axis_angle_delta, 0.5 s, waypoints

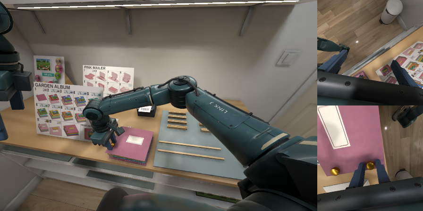R 451 79 71, 0 0 -100, -87 49 0, 27. L 399 238 340, -9 36 -93, 97 24 0, 108. Base. Camera 111 -30 513, 75 -27 -61, -34 -94 0

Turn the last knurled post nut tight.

right position: 0.1 0.0 -0.1; rotation: 0.00 0.00 -1.00 56.1; gripper: 1.3
left position: 0.0 0.0 0.0
base: 0.0 0.0 0.0
